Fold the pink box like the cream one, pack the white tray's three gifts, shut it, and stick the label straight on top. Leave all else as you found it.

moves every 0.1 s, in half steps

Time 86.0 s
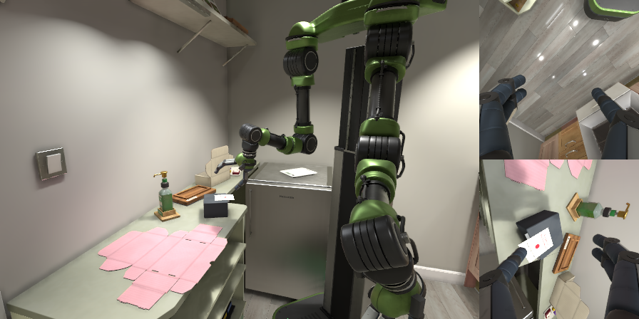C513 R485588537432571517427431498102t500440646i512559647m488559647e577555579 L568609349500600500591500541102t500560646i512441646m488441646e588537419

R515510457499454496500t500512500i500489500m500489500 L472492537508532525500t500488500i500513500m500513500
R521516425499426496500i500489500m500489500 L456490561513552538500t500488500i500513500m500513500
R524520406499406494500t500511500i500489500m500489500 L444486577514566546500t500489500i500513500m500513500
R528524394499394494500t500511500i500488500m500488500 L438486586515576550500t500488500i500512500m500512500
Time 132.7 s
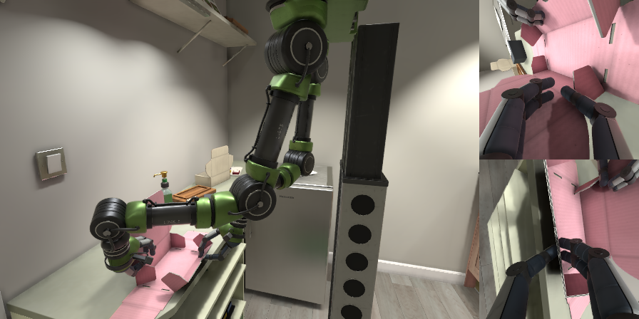C513 R470626448423562486437425521000t500492644i512506646m488507647e560566522 L431614425517559579470579447010t500511644i512485647m488485646e509563416

Rt500499500i500501500m500501500 Lt500517505
Rt500498500i500503500m500503500 Lt500518504
Rt500497500i500504500m500504500 Lt500518504
Rt500492500i500509500m500509500 Lt500519504
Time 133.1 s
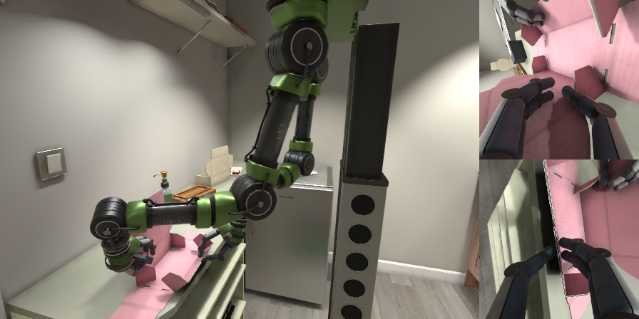C513 R471626448423562486437425521003t500489645i512509646m488510647e560566522 L431614425517559579470579447011t500513645i512485647m488485646e509563416

Rt500488500i500511500m500511499
Rt500491500 Lt500520504
Ri500506501m500505500 Lt500520504
Lt500521504
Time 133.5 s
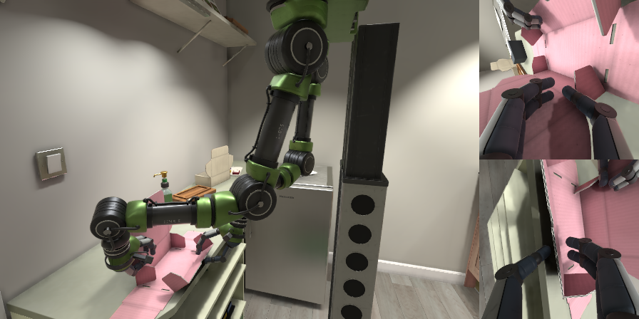C513 R470626448423562486437425521024t500478645i512519646m488520646e560566522 L431614425517559579470579447012t500513645i512485647m488485646e509563416

R509492503i500502500 Lt500521504
R523480506 Lt500521504
R536460508497496494500 Lt500522504
R541440511491492485500
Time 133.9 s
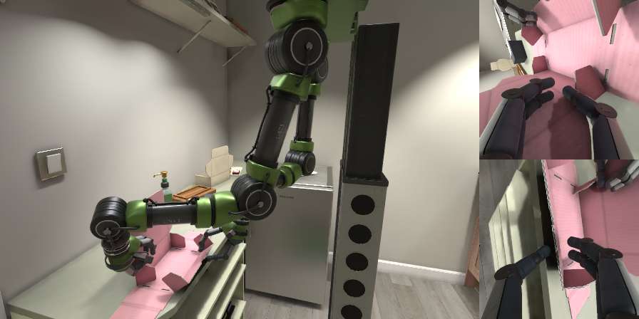C513 R474624449423562485436426521026t500478645i512521646m488521647e562567524 L431614425517559579470579447012t500514645i512485647m488485646e509563416

R521420529481482471500 Lt500523504
R492404556468468455500
R458410585454460447500 Lt500523504
R436438609444462445500
